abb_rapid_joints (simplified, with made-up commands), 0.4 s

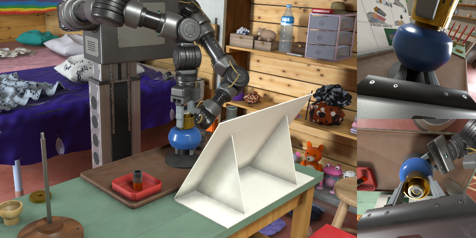R joints 101 9 -113 83 -70 13 -40, 565 -97 146, 0 0 -100, -41 91 0, 57. L joints 47 13 -104 83 37 -19 -127, 563 -94 42, 69 -71 -13, -71 -70 0, 36. Torso joints 715. Camera 1628 -883 592, -77 55 -32, 58 82 2
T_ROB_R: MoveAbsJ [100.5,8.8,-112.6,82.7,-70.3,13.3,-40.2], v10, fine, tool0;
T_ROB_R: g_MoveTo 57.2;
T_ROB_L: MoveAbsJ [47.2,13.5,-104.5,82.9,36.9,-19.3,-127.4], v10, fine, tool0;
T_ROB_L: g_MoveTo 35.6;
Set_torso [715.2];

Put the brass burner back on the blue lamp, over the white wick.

T_ROB_R: MoveAbsJ [100.2,8.9,-112.8,82.7,-70.0,12.9,11.6], v10, fine, tool0;
T_ROB_R: g_MoveTo 47.4;
T_ROB_L: MoveAbsJ [47.6,13.6,-104.4,83.3,35.7,-20.2,-126.8], v10, fine, tool0;
T_ROB_L: g_MoveTo 22.1;
Set_torso [716.6];
